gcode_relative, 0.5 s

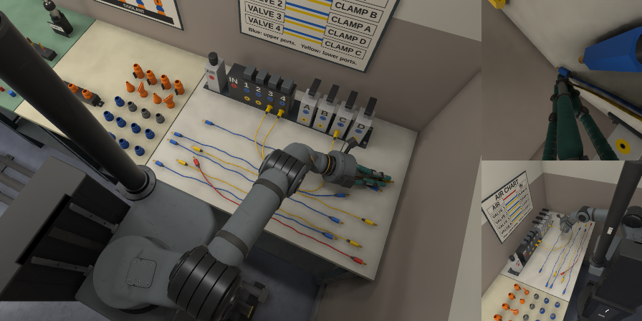R 519 559 25, 87 32 -38, -36 -13 -92, 15. Base. Camera 304 59 979, -22 35 -91, 90 43 -5

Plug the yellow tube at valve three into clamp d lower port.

G91 G1 X-32.8 Y0.5 Z60.0 A0.1 B0.0 C14.4 S0.0
